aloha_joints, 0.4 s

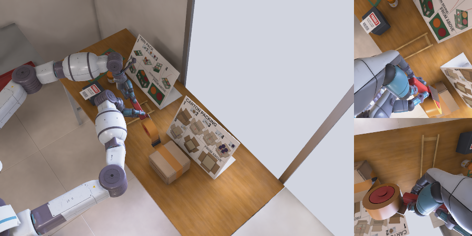R joints 117 12 -91 79 52 -81 -61, 912 40 259, 78 -53 -33, -2 51 -86, 15, tips 23 41 153, 29 78 155, 6 75 154. L joints 121 31 -87 62 106 -87 123, 914 109 306, 0 -82 -57, 2 -57 82, 4, tips 18 -39 152, 26 -74 155, 9 -54 84. Torso joints 433. Base. Camera 369 -836 1828, 37 39 -84, 78 -63 5
[2.116, 0.532, -1.516, 1.082, 1.856, -1.518, 2.140, 0.04, 0.018, -0.039, 0.152, 0.026, -0.074, 0.155, 0.009, -0.054, 0.084, 2.047, 0.215, -1.591, 1.382, 0.907, -1.422, -1.061, 0.13, 0.023, 0.041, 0.153, 0.029, 0.078, 0.155, 0.006, 0.075, 0.154, 0.433, 0.000, 0.000, 0.000]

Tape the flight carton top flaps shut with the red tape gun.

[2.055, 0.559, -1.477, 1.049, 1.922, -1.513, 2.147, 0.00, 0.029, -0.071, 0.140, 0.030, -0.043, 0.141, 0.009, -0.055, 0.080, 2.047, 0.163, -1.618, 1.309, 0.950, -1.449, -1.186, 0.00, 0.018, 0.071, 0.141, 0.029, 0.055, 0.146, 0.006, 0.065, 0.149, 0.433, 0.000, 0.000, 0.000]
